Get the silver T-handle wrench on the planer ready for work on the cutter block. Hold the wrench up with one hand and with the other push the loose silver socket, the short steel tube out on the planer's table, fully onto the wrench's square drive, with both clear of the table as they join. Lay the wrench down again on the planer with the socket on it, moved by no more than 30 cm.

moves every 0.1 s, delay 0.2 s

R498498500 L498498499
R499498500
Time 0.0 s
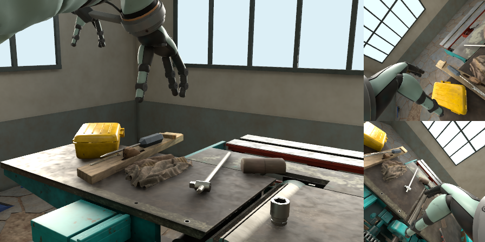C512 R491521398500600500557500582081t513490603i518589604m503590605e455494311 L435500507500600500443500418081t513510603i518411604m503410605e362497504

R502498503501499498500 L498499500
R507498508503497495500
R513497513504496492500
R518496518505494488500e511510509
R522494522507492484500
R526492527507491480500
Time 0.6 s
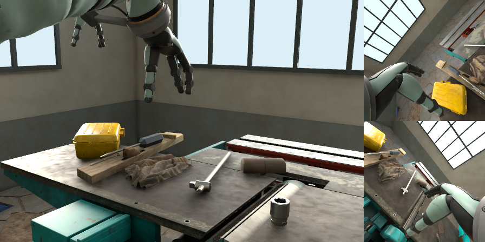C512 R495520402506600504554493584081t513490603i518589604m503590605e456495313 L435500507500600500443500418081t513510603i518411604m503410605e362497504

R529488532507489475500e517512517
R530483537507487470500e519514520
R529478541506485466500e519509522 Le502501499
R526473544505483461500e519506524 Le502500499
R521467545503482455500e519504526 Le501501499
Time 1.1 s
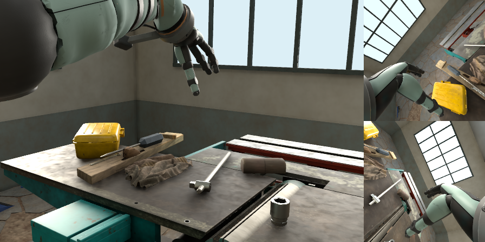C512 R512515419543588520528466590081t513489603i518589604m503590605e465500321 L435500507500600500443500418081t513510603i518411604m503410605e362497504

R513462546501482450500
R504459546499481446500
R495459544496480443500
R486462540494479441500
R479468535492479440500
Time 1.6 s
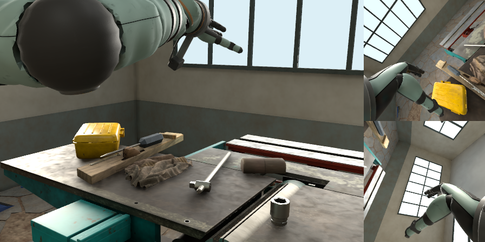C512 R524496445585529545464468588081t513489603i518589604m503590605e475500336 L435500507500600500443500418081t513510603i518411604m503410605e362497504

R475477529490479439500
R473487522487479440500
R475498514485480443500
R481507505483481446500
R489515497482482451500e501483510 L498498499
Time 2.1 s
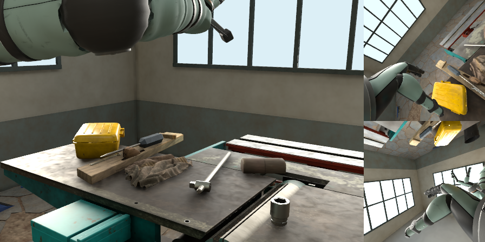C512 R513480464547456576439546564081t513489603i518589604m503590605e480490347 L435500507500600500443500418081t513510603i518411604m503410605e362497504

R497520489480483457500e499481507
R504521482480485462500e498484504
R509521478480488468500e498489502
R512519475480490473500e497490500
R513517474482491478500e498491501
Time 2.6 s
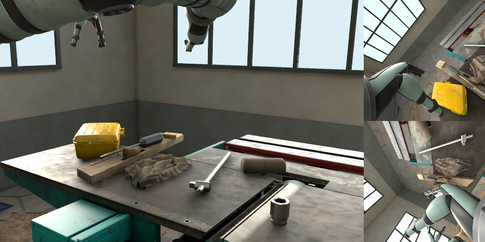C512 R507489462481474595492597525081t513489603i518589604m503590605e479480350 L435500507500600500443500418081t513510603i518411604m503410605e362497503

R512513475484493483500e499494501
R510510478487495487500e499495501
R508507482490497491500
R505504488493498495500
R501501494496499498500
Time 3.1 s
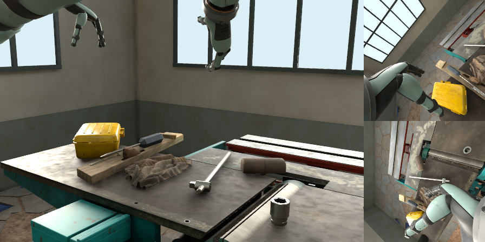C512 R514500448464515592529596496081t513489603i518589604m503590605e477476349 L435500507500600500443500418081t513510603i518411604m503410605e362497503

hold
R498498500
hold
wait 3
R497497500
hold
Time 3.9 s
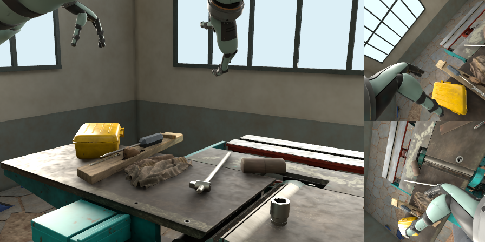C512 R516502445463523590533594490081t513489603i518589604m503590605e477475349 L435500507500600500443500418081t513510603i518411604m503410605e362497503

R497497499
hold
hold
R499498500
R499500501499499499500
R498503501496498497500
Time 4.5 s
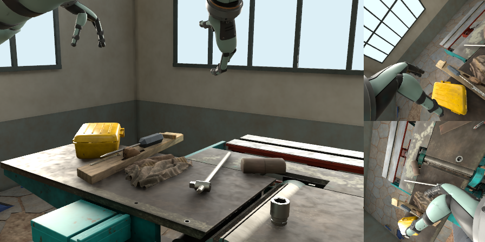C512 R515502445463523590533594490081t513489603i518589604m503590605e477475348 L435500507500600500443500418081t513510603i518411604m503410605e362497503

R498508502491496494500
R498515504486493492500
R497519506483491490500
R497521507482490489500
R497521507481490488500
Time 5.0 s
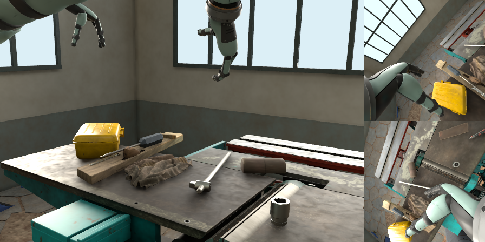C512 R515507446459537583541589480081t513489603i518589604m503590605e479476353 L435500507500600500443500418081t513510603i518411604m503410605e362497503

R497521507480490488500
R496522507480490489500
R496522508481490489500
R496522508481489488500
R496523507481490488500e501498533
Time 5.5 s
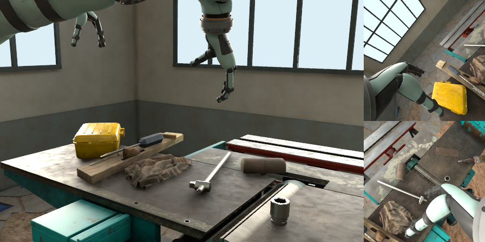C512 R514521449457572555564567462081t513489603i518589604m503590605e483477367 L435500507500600500443500418081t513510603i518411604m503410605e362497503

R496523507481490488500
R495522508481490488500
R495523508481490488500
R496523507481490488500
R496523507481490489500
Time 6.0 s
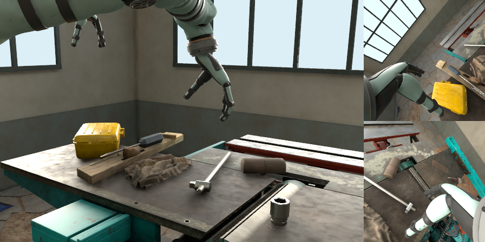C512 R513535452468594516583535458081t513489603i518589604m503590605e483476383 L435500507500600500443500418081t513510603i518411604m503410605e362497504

R495522507482490489500
R496518506485492491500
R497512504490494494500
R497506502495497496500
R497501500498499498500
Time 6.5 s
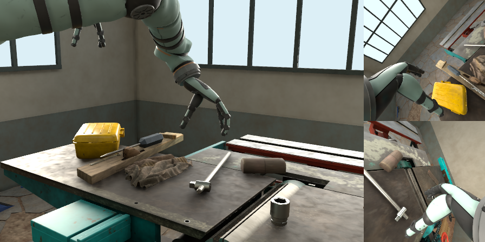C512 R513549455488597479594505467081t513489603i518589604m503590605e480479402 L435500507500600500443500418081t513510603i518411604m503410605e362497503

hold
R499498499
hold
hold
hold
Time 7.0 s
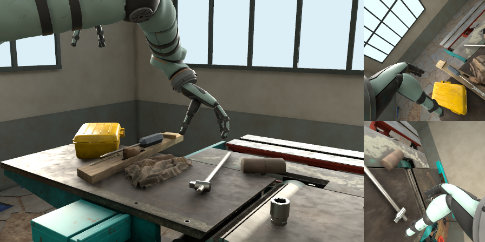C512 R512551455492596474595500470081t513489603i518589604m503590605e479480405 L435500507500600500443500418081t513510603i518411604m503410605e362497503

Ri499500500m500494500
Ri498500500m500472495
Ri496500500m501453477
Ri496500500m502458464
Rm503477467
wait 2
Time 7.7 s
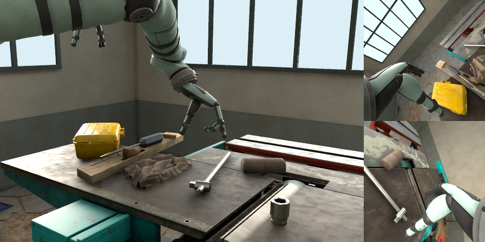C512 R513551455492596474595500470064t513490603i514589604m504544584e479480405 L435500507500600500443500418081t513510603i518411604m503410605e362497503

Rm500499495
R498499499t500502501i500497501
R498504497502500499500t500508501i500495501
R497510495504500499500t500510501i500495501
R496519491507500498500t500505501i500496500
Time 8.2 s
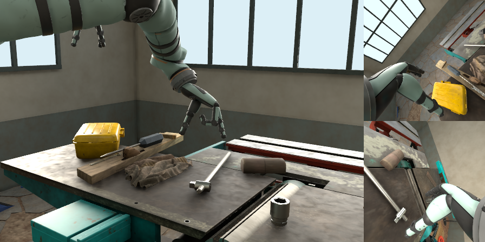C512 R512551455492596474595500470060t513490603i513588604m505536564e479480405 L435500507500600500443500418081t513510603i518411604m503410605e362497504

R495527488509501497500i500500499
R496529487509501497500t500501500
R496529488509501498500i500503498
R496525491507501498500t500501499i500503498
R497520494t500501499i500503498
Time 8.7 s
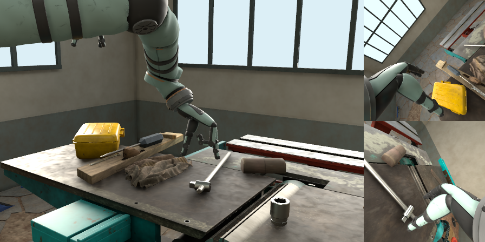C512 R511563451496599486595499469046t513498606i513578607m505536562e483485397 L435500507500600500443500418081t513510603i518411604m503410605e362497503

R497517497501500500500t500504500i500503499
R498514499t500515501i500491501m500500498
R499509499t499500500i500504498m500501500
R499505499
Rt500501500i500506499m500500501
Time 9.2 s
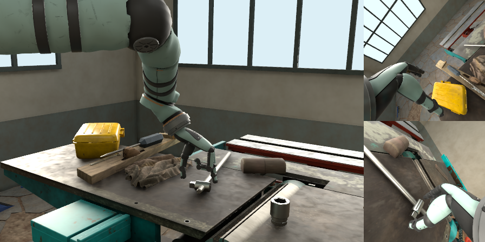C512 R510575448498600493595500468039t513504605i513574608m505536562e484492394 L435500507500600500443500418081t513510603i518411604m503410605e362497504

R498499499t501517500i500490501m500500498
Rt500497500i499507498m500500501
R499498499i500508497m500500501
Rt500488499i500509497
Rt500495499i500503498
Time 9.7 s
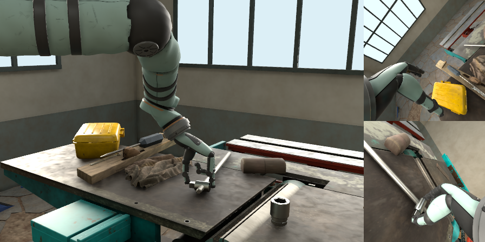C512 R510577448498600493595500469031t513511605i513572608m505537561e484493395 L435500507500600500443500418081t513510603i518411604m503410605e362497504

Ri500502498
hold
Ri500501498
hold
hold
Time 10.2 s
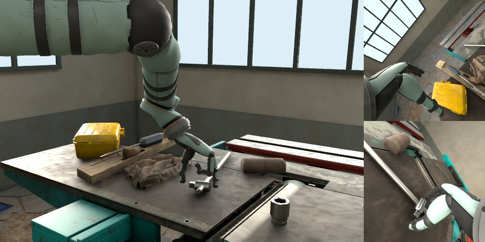C512 R510577448498600493595500469045t513500604i513577607m505537563e484493395 L435500507500600500443500418081t513510603i518411604m503410605e362497504

hold
R499499499t500506500i500494500
hold
R499500499t500502500i500498500
R499501499t500508500i500492500m500500499
R499501499t500501500i500499500m500500499
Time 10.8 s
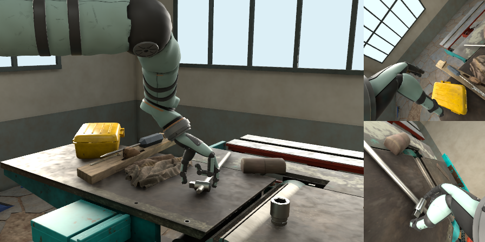C512 R511578448498600493595500468038t513504604i513573605m505537563e484493395 L435500507500600500443500418081t513510603i518411604m503410605e362497504

R499500500t500505500i500495500
R499499500t500498500i500503500m500500501
Rm500500501
Rt500502500i500497500
Rt500505500
Ri500495500
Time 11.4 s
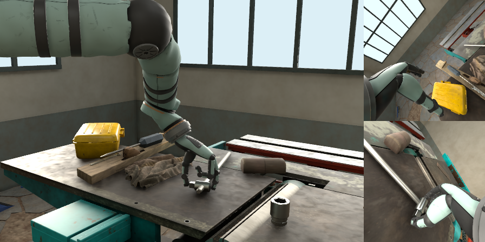C512 R511579447498600493595500468035t512507604i513571605m505537562e484494395 L435500507500600500443500418081t513510603i518411604m503410605e362497504

Rt500501500i499500500
Rt501512499i501487499m500500499
Rt502526495i503474494m500500497
Rt503535490i504465489
Rm500500497
Rt502536489i501465488m500500497
Ri496465487
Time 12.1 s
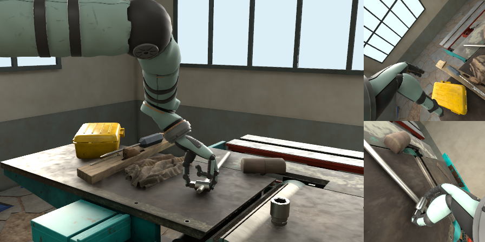C512 R511579447498600493595500468027t514512604i519566606m505537560e484494395 L435500507500600500443500418081t513510603i518411604m503410605e362497504

Rt505535489m500500497
R499498499501500500500t509535489
R499496498503500501500
R499494498504500504500t511535488m500500498
R500490497507500508500
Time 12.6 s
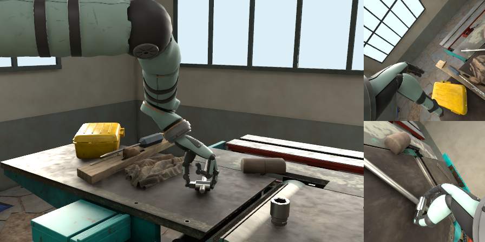C512 R511579448497600494595501469027t508512604i517566606m505537556e484494394 L435500507500600500443500418081t513510603i518411604m503410605e362497504

R500485497510500510500
R500482496513501513500t510535488m500501498
R501481495514502515500
R501479495514505515500
R502479496514507516500
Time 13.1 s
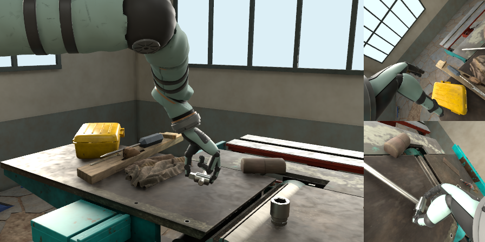C512 R511574447482598509593520470027t512512604i517566606m505537554e486492383 L435500507500600500443500418081t513510603i518411604m503410605e362497504

R502481497513509516500
R502481498512511516500
R502481498510512516500
R502481497509513516500
R502482498507514516500
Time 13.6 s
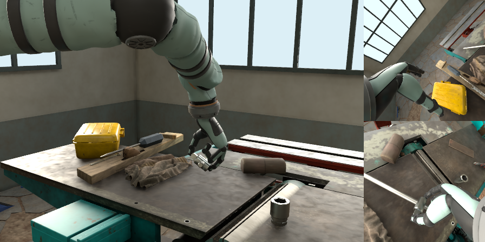C512 R511564446458583536578554468028t515512604i516566606m505538553e486490371 L435500507500600500443500418081t513510603i518411604m503410605e362497504

R501483499506514516500
R501482499505515516500
R501482499503515516500
R501483500502515516500
R501483501501514516500
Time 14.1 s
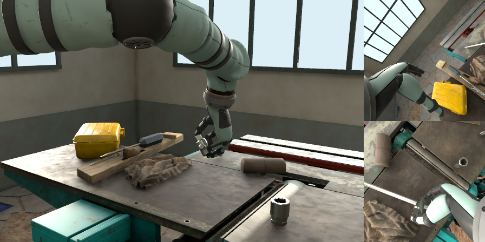C512 R512554446447560561544580459028t517512604i515566606m505538553e485490367 L435500507500600500443500418081t513510603i518411604m503410605e362497504

R501483501500514517500
R500484501499513518500
R500484502499512518500
R501484502498512518500
R501485502498512518500t501535489
